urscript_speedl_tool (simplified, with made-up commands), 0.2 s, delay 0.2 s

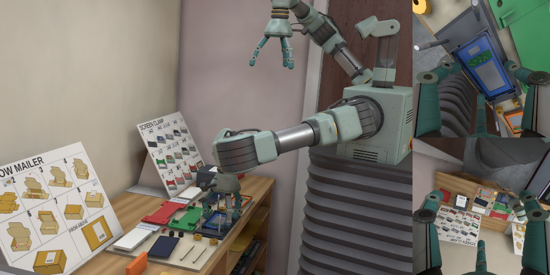R 243 64 1636, 0 100 0, -53 0 -85, 142, tips 0 -82 147, 71 41 147, -71 41 147. L 84 538 1394, 0 100 0, -95 0 33, 85, tips 0 55 147, 42 -25 146, -42 -25 146. Base. Camera 577, 1 20 98, 100 -6 0

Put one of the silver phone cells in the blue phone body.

right: speedl(in_tool([0.000, 0.000, 0.000, 0.00, 0.00, 0.00]), a=5)
right: rq_move(0)
right: set_thumb([0.000, 0.000, 0.000])
right: set_index([0.000, 0.000, 0.000])
right: set_middle([0.000, 0.000, 0.000])
left: speedl(in_tool([0.002, -0.003, -0.006, 0.00, 0.00, 0.00]), a=5)
left: rq_move(77)
left: set_thumb([0.000, -0.005, 0.000])
left: set_index([0.000, 0.000, 0.000])
left: set_middle([0.000, 0.000, 0.000])
set_base([0.000, 0.000, 0.00])
